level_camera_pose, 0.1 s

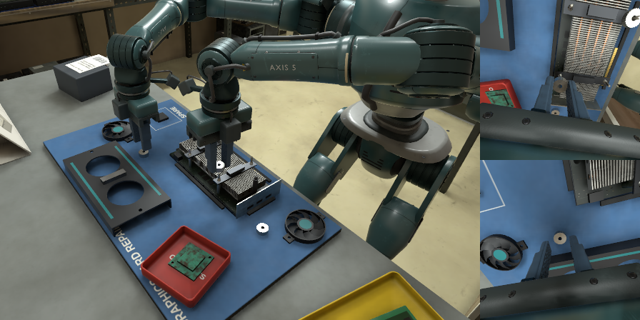R -199 490 665, 1 100 0, 64 -1 -77, 31. L -19 445 542, 0 100 0, 82 0 58, 21. Base. Camera 544, 3 63 78, 100 -5 0
R450622416501600500564499423031 L495611385500600500582500558021 B500500500

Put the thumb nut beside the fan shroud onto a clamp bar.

R450623416501600500565499424031 L495611385500600500582500558000
